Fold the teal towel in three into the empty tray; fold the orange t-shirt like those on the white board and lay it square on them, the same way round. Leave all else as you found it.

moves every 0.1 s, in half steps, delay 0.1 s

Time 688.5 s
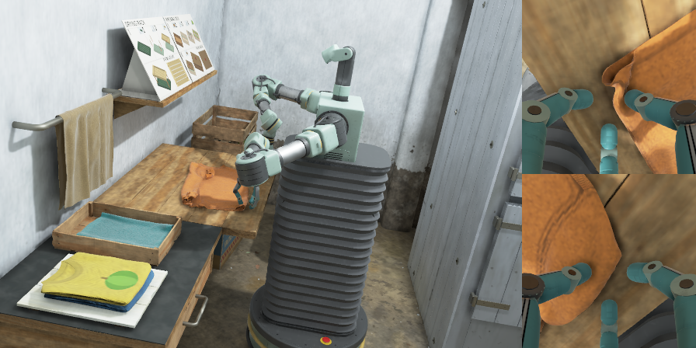C521 R521693764486599502599513502042t500472647i525515647m475515647e517606825 L512694682497600500400497499037t500526647i523487647m477487647e511633612

hold
hold
hold
hold
Lt500500499
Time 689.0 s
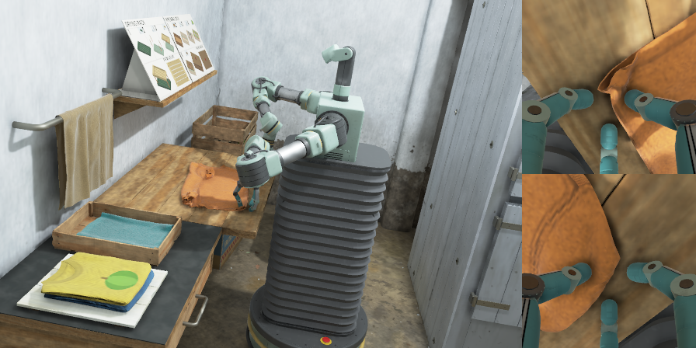C521 R521695764486599502599514502041t500472647i525515647m475515647e517607825 L512695682496600501400496499036t500526646i523487647m477487647e511633611

L500500500
Rm500499500
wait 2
Lt500500501i501500500
Rt500505500i496497500m504498500 Lt500496501i496503500m504502500
R499500501 L499500501
Rt500505500i496497500m505498500 Lt500495500m504502500
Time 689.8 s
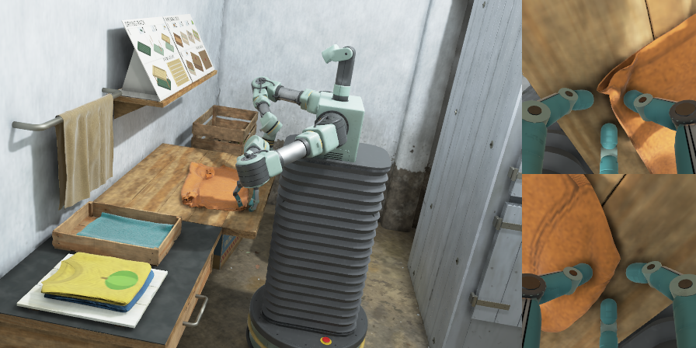C521 R521695764486599502599514502035t500475647i522513647m478513647e517607825 L511695681496600501400496499031t500523647i520488647m479488647e511633611

R497500500t500505500i495497500m505498500 L497500500t500494500i496503500m504502500
R497498500t500505500i495497500m504498500 L497500500t500494500i496502500m504502500
R496498501t500505500i495497500m504497500 L496500501t500494500i496502500m504503500
Rt500505500i495497500m504497500 L496500501t500494500i496502500m505503500
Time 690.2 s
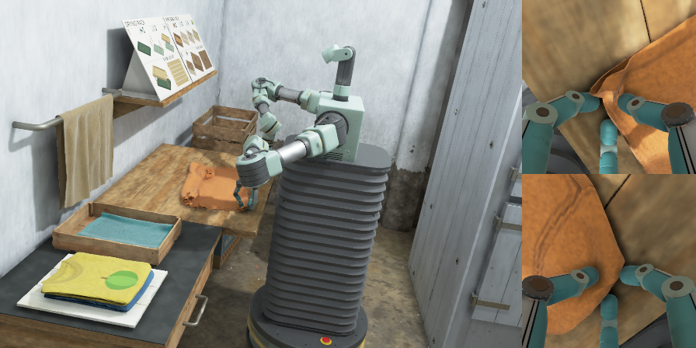C521 R520695764486599502599514502023t500481647i517510647m482510647e517607825 L510695681496600501400496499020t500517647i516491647m484491647e511633611

R499498501t500505500i495497500m504497500 Lt500495500i496503500m505503500
R497498500t500505500i495497500m504498500 L499500501t500495500i496503500m505503500
Rt500505500i495497500m505498500 L497500500t500495500i496503500m505503500
R497500500t500506500i494497500m505498500 L497500500t500495500i495502500m505503500
